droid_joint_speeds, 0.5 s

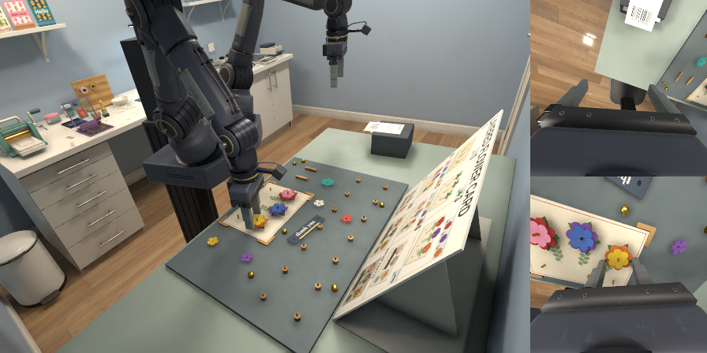R joints 7 23 -24 117 -15 33 -22, 353 -375 36, 0 0 -100, 9 -100 0, 47. L joints -22 24 -9 89 -17 73 19, 469 162 228, 0 0 -100, 0 -100 0, 110. Torso joints 503. Base. Camera 653 -888 522, -37 76 -53, 92 36 -13

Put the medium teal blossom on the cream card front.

[-0.20, -0.07, -0.04, -0.03, -0.02, 0.15, 0.28, 0.57, 0.00, 0.00, 0.00, 0.00, 0.00, 0.00, 0.00, 0.00, 0.000, 0.000, 0.000, 0.000]
